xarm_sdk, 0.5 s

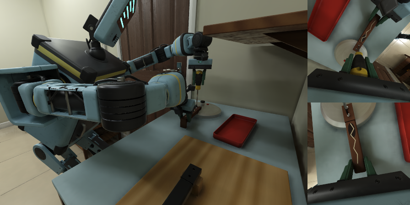R 538 66 43, 20 42 -88, 91 -42 0, 32. L 596 192 198, 0 2 -100, -100 10 1, 33. Base. Camera 540 -568 349, -23 91 -33, 97 24 -3
right.set_servo_cartesian([537.6, 66.4, 42.6, 179.8, -27.9, 65.4])
right.set_gripper_position(244)
left.set_servo_cartesian([595.8, 192.0, 198.2, 179.7, 0.8, -95.5])
left.set_gripper_position(253)
base.move(0.0, 0.0, 0.0)

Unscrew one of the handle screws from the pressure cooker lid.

right.set_servo_cartesian([537.6, 66.4, 42.5, 179.8, -28.0, 65.5])
right.set_gripper_position(0)
left.set_servo_cartesian([595.5, 191.2, 198.7, 179.3, 0.1, -162.8])
left.set_gripper_position(0)
base.move(-0.1, 0.1, 0.0)
